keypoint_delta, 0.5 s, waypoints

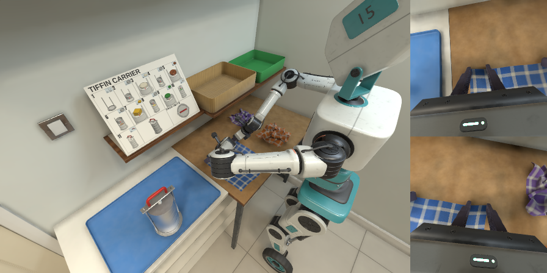R 137 882 889, -38 84 38, 71 0 71, 46. L -19 882 739, -38 84 38, 71 0 71, 44. Base. Camera 900, -3 69 73, 100 5 0

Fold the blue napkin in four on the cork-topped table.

R498501498505502503496502495 L502503501493500493508500508 B500500500
